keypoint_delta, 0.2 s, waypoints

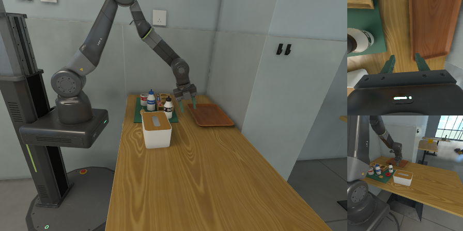R 102 380 879, 28 95 14, 94 -30 16, 56. Base. Camera 469, 3 44 90, 100 -6 0

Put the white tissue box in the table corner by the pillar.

R469485457483496518485504519 B500500500
